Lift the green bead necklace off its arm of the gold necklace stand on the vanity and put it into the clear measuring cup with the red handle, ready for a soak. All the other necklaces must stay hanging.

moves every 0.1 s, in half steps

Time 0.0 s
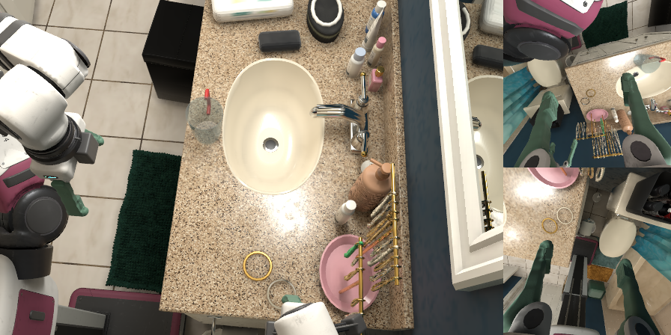C568 R517697251500600500492500400100e468657218 L436665309500600500508500600100e396630348

hold
hold
L506502502499496497500
L517506507498488496500
L528512512497482493500
L539516517497474491500
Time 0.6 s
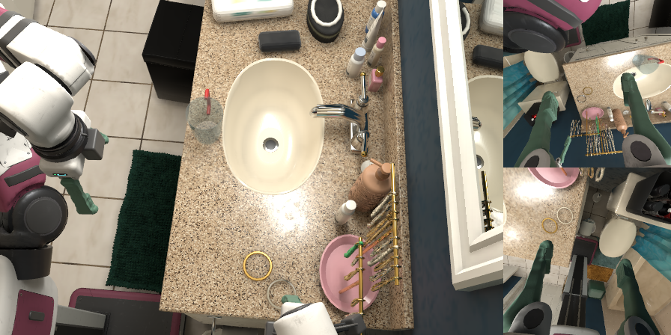C568 R516697251500600500492500400100e468656218 L440666310503600499500501600100e398632350

L550522519493466488500
L560526521490460486500
L570530521490454483500
L579534519485448483500
L586540515479444481500
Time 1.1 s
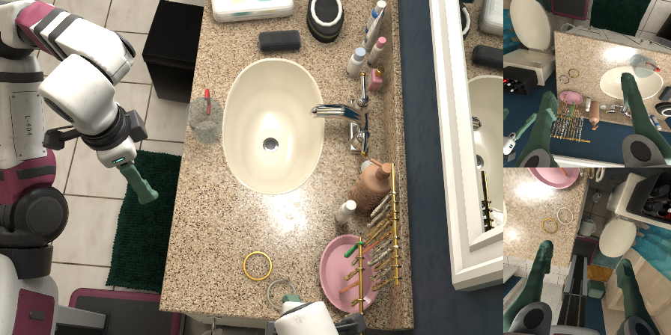C568 R517697251500600500492500400100e468656218 L457674316518598493461514591100e409642359

L594544510473438482500
L599546507468434483500e557572526
L601550503465430484500e561584524
L602552496460428485500e561590517
L602552489453428488500e559590509
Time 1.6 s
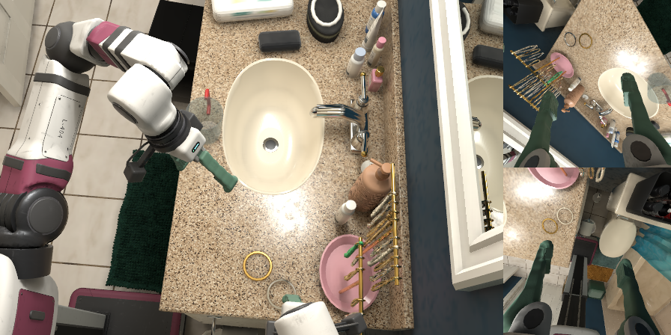C568 R517697251500600500492500400100e468656218 L484688317540590481421544542100e425664366

L599554485451428491500
L594554479447430493500
L587552474446434495500
L581550473445436496500
L573548470445440499500
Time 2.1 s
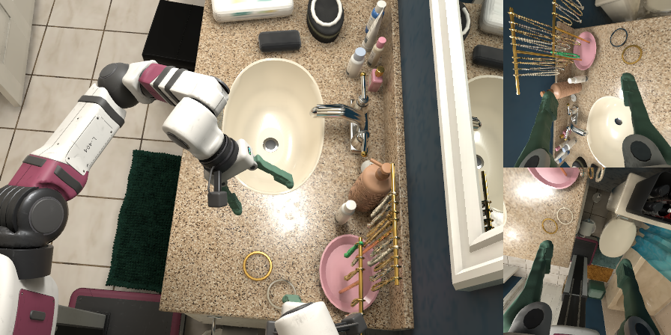C568 R517697251500600500492500400100e468656218 L510703312560575472421548462100e439690363

L563546468447446500500
L554542469448452501500
L546536471453458502500
L538532472458462501500
L530526477464468503500
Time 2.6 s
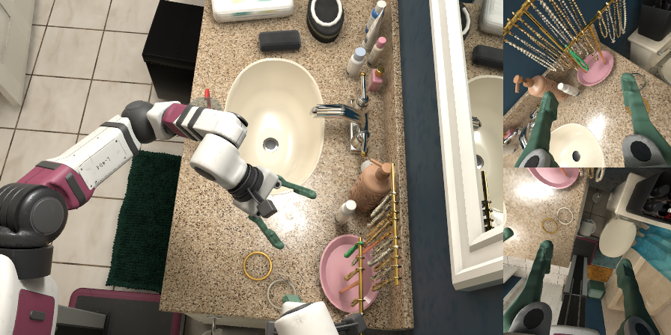C568 R517697251500600500492500400100e468656218 L524714304572562469448517416100e445709354

L523520480470476502500
L516514484477482502500
L509510490484488502500
hold
L501502498
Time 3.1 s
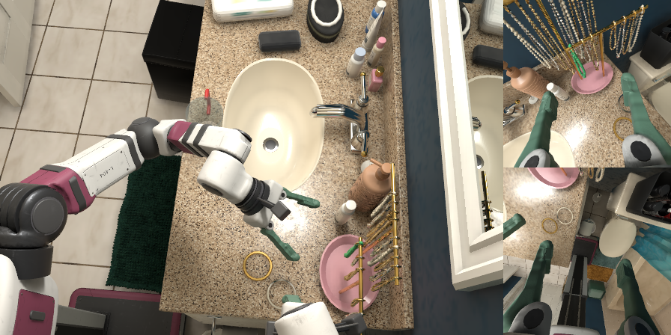C568 R517697251500600500492500400100e468656218 L529718300575557468462500408100e446716349

hold
hold
L509504497500496500460
L519510496500494500460
L523512494500494500460
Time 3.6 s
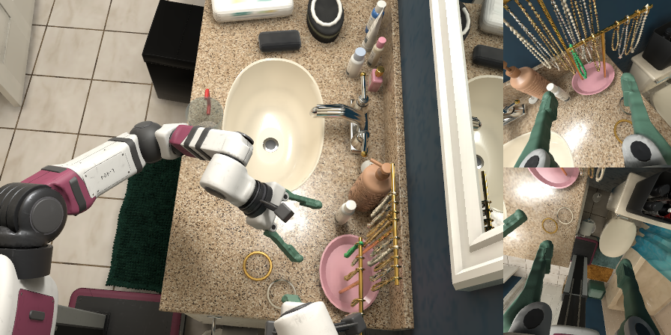C568 R517697251500600500492500400100e468656218 L531719300576558470464500407100e447717347

L524512492500492500500
L525512495500492500460
L523512494500494500460
L523512494501492498460
L523512494501492498460
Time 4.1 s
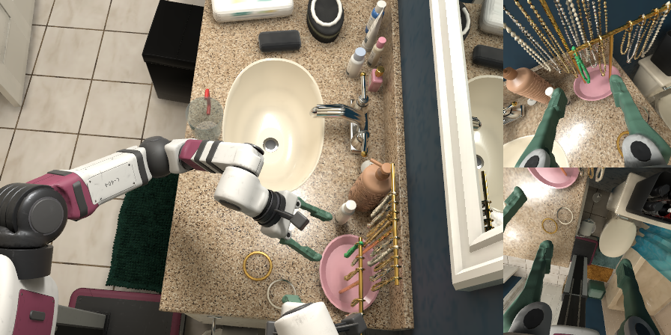C568 R517697251500600500492500400100e468656218 L538723298578557476470500405065e451721340

L525514495500492500460
L525512495500494500464
L522512496500494500500
L522512496500492500500
L525512495500492500500
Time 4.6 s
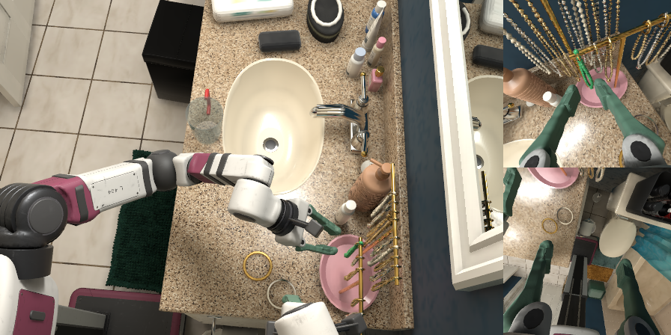C568 R517697251500600500492500400100e468656218 L545727297580558481477500403020e455724333

L525510495498494499500
L525508495
L527506496
L528504497
L528504497
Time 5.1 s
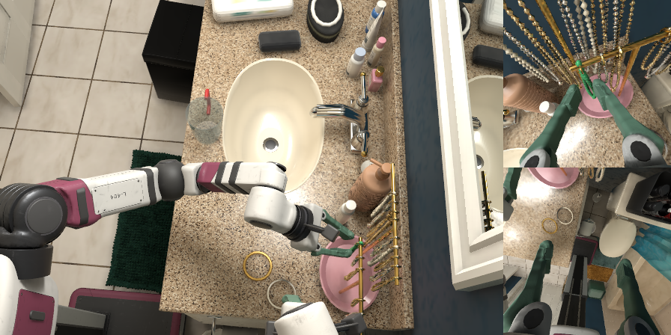C568 R517697251500600500492500400100e468656218 L552729296580557483479499402020e459723328

L528502497
L526502498
L516502498
hold
hold
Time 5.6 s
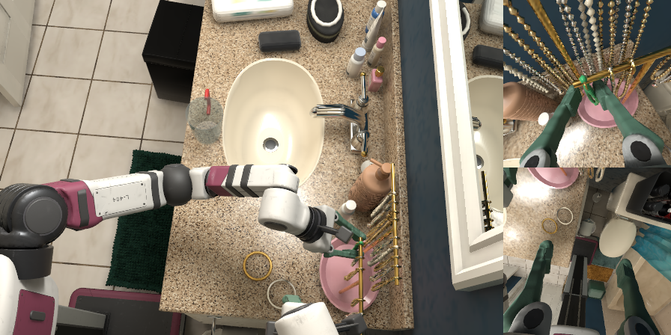C568 R517697251500600500492500400100e468656218 L558730295580557483479499402020e462722325

L497498501
hold
hold
hold
hold
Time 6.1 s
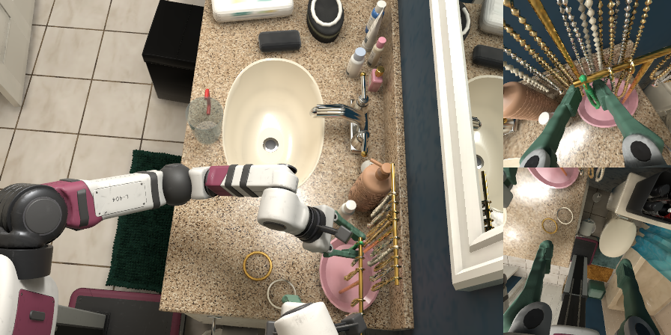C568 R517697251500600500492500400100e468656218 L557729295580557483479500402020e462722325

hold
hold
L500500500500500500480
hold
hold
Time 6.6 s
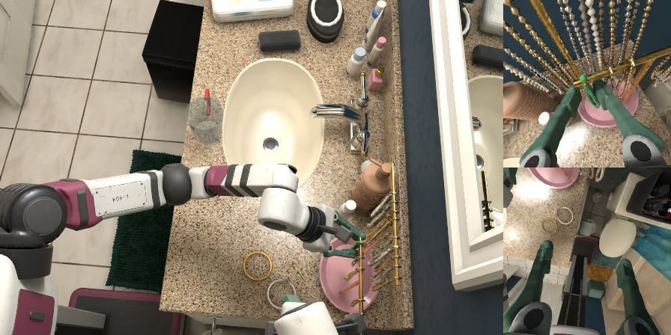C568 R517697251500600500492500400100e468656218 L557730295580557483479500402020e462722325

hold
hold
hold
hold
hold
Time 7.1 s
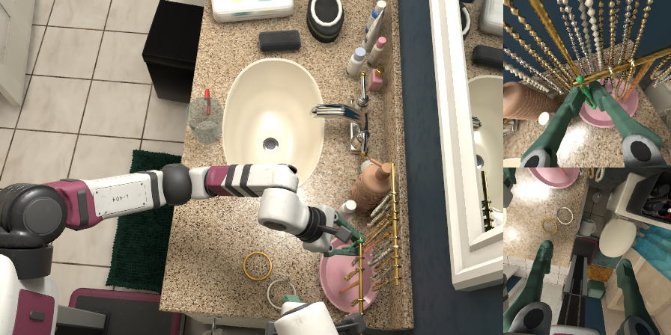C568 R517697251500600500492500400100e468656218 L557730295580557483479500402009e462722325

hold
hold
L498498506
L499498519503498499500
L497496529
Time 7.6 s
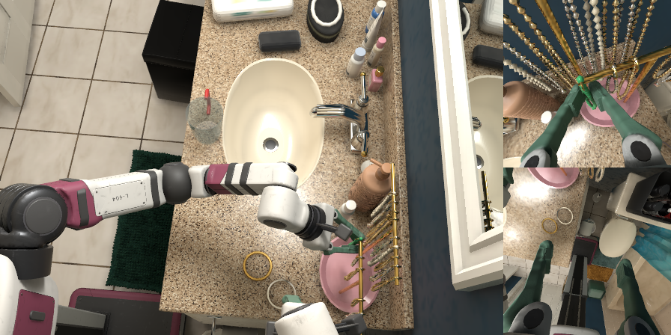C568 R517697251500600500492500400100e468656218 L557729297580557484480500402008e462721327

L490492532
L473482530
L446470524
L428464529498506503500
L425466546496514509500
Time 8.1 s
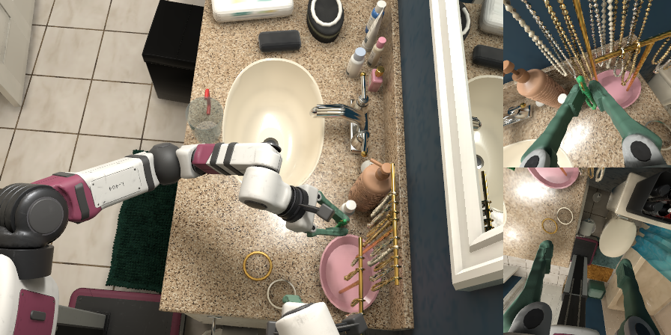C568 R517697251500600500492500400100e468656218 L547723305580557483479500402008e455719339

L427474562497522515500
L430480571497524515500
L431482574497524515500
L431484574499524516500
L429486573499524516500
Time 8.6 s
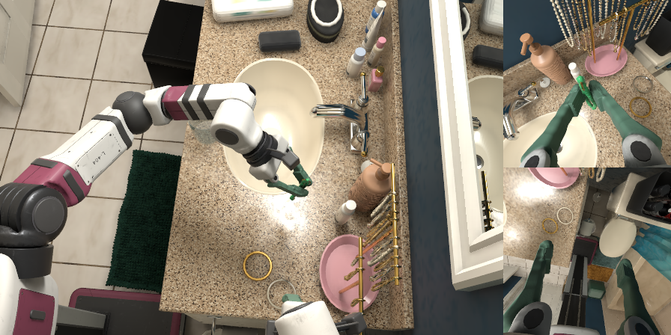C568 R517697251500600500492500400100e468656218 L527718324566567466459494409008e439703360

L429488573499524516500
L428490575499524516500
L427492576502524516500
L429494577502524516500
L430496576502522516500
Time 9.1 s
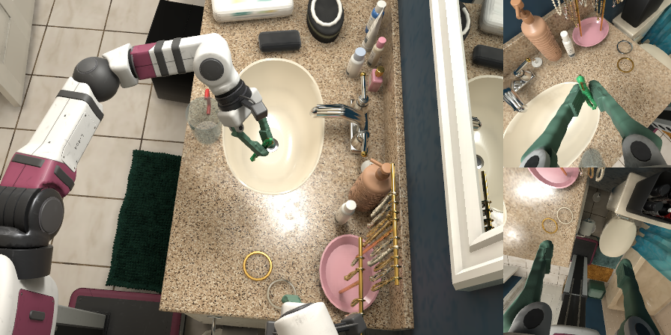C568 R517697251500600500492500400100e468656218 L507715345546575453441486420008e424688368

L428500575504522515500
L427502576506524516500
L427502576506524516500
L429504573506522516500
L438504564505518513500
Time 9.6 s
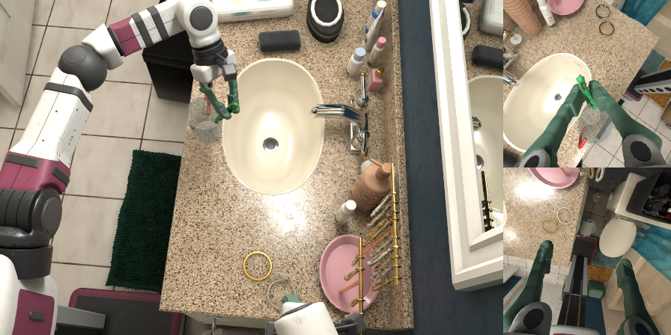C568 R517697251500600500492500400100e468656218 L488715366525582449428480433008e421682369

L453502548505514511500
L471502529504510508500
L486502510
hold
hold
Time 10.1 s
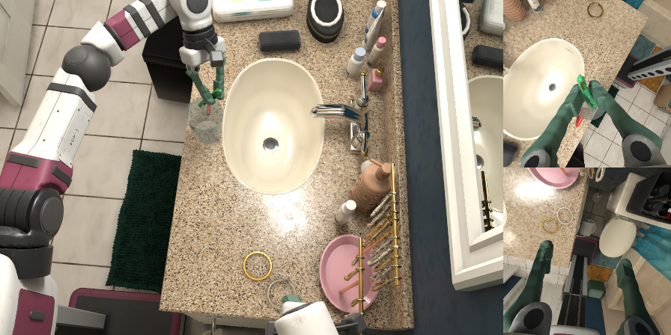C568 R517697251500600500492500400100e468656218 L481716373517584449424478438008e423681369

hold
L499514502499502494500
L496534502499504487500
L487560505497506479500
L479578510496508473500
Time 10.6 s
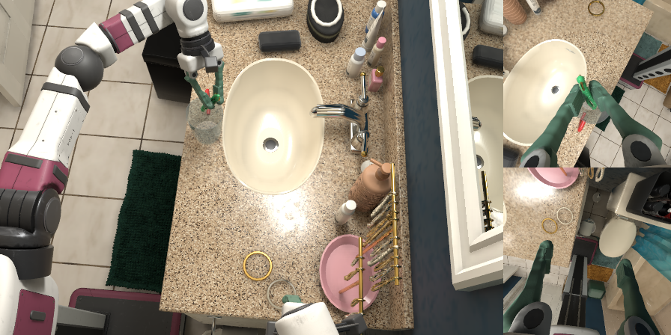C568 R517697251500600500492500400100e468656218 L480723373523582448421484441008e417683370

L474584509497506472500
L474580509499506473500
L483562508501504481500
L491544506499502490500
L498532503
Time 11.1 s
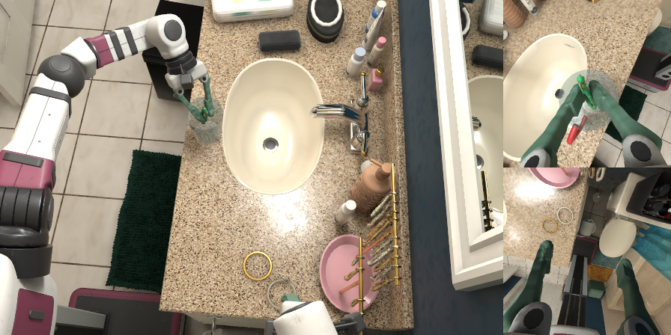C568 R516697251500600500492500400100e468656218 L474742376536575445416500445008e407692370

L499524502
L500514500
hold
hold
hold
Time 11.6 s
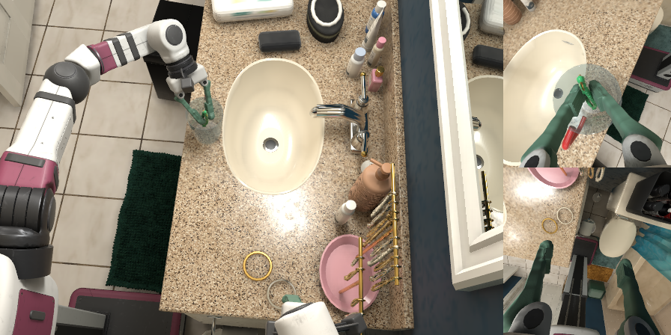C568 R517697251500600500492500400100e468656218 L474746376536575445416500445008e408695369

hold
hold
L500500500500500500515
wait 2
L498498499
hold
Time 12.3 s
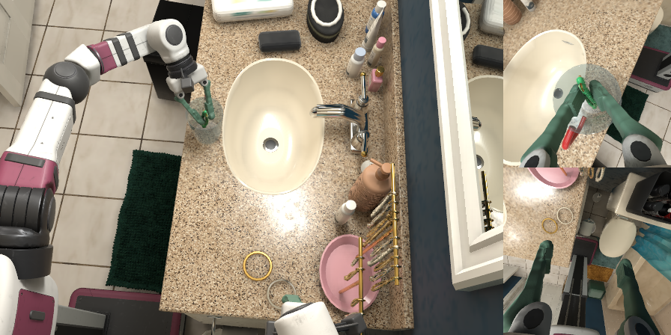C568 R517697251500600500492500400100e468656218 L474746376536575445416500445013e408695369

hold
hold
hold
L500490500502500501500
L503474499501498506500
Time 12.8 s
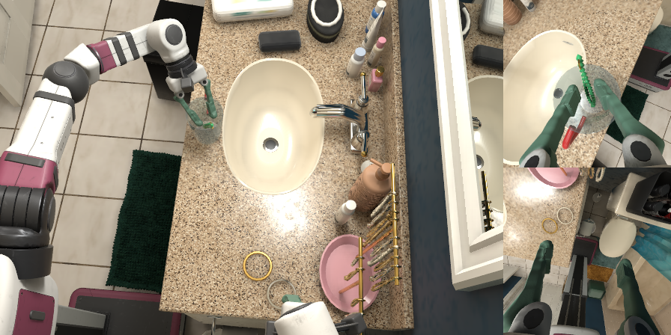C568 R517697251500600500492500400100e468656218 L474745376536576445416500445023e408694369

L506450502499498512537
L509424504500496517500
L509410508503494524500
L508408513503492528500
L504420515502492526500
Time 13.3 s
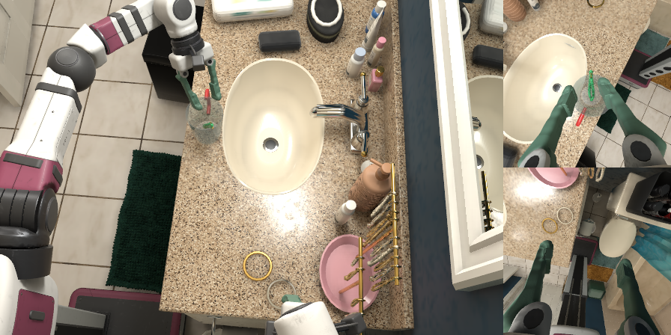C568 R517697251500600500492500400100e468656218 L476725378524582448420486441040e416683370

L501442513501494520500
L499464509501496513500
L498484503500498507500
hold
hold
